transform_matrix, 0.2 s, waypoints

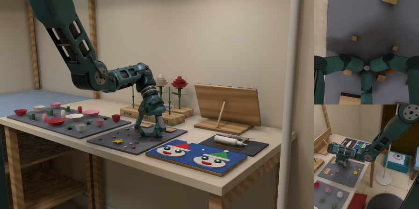R 484 74 6, 0 0 -100, 0 100 0, 13, tips 0 -15 136, 13 8 136, -13 7 136. Base. Camera -219 -875 387, 59 78 -21, 79 -61 -2
matrix: -1.000 -0.003 0.001 0.484 -0.003 1.000 -0.003 0.074 -0.001 -0.003 -1.000 0.006; gripper: 0.013; thumb: 0.000 -0.015 0.136; index: 0.013 0.008 0.136; middle: -0.013 0.007 0.136
base: 0.000 0.000 0.000

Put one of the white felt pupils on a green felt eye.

matrix: -1.000 -0.003 0.002 0.485 -0.003 1.000 -0.004 0.074 -0.002 -0.004 -1.000 0.006; gripper: 0.004; thumb: 0.000 -0.010 0.136; index: 0.009 0.006 0.136; middle: -0.009 0.005 0.136
